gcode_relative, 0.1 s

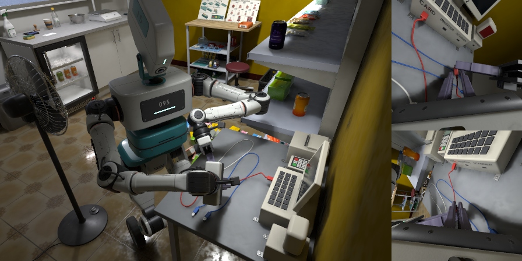R 510 44 80, -29 68 -67, 53 -48 -70, 7. L 480 30 74, 75 -13 -65, 52 -47 71, 23. Base. Camera 973 -397 745, -69 46 -56, 56 83 -2

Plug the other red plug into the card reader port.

T1 G91 G1 X0.0 Y0.0 Z0.0 A0.0 B0.0 C0.0 S0.0
T2 G91 G1 X0.0 Y0.0 Z0.0 A0.0 B0.0 C0.0 S0.0
